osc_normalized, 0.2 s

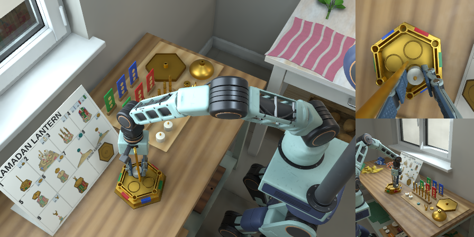R 501 280 59, -6 12 -99, 88 48 0, 34. Base. Camera 70 757 1242, 29 -51 -81, -87 -50 1

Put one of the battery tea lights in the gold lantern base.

[-0.003, 0.005, 0.013, 0.003, -0.005, -0.001, 0.29, 0.000, 0.000, 0.000]
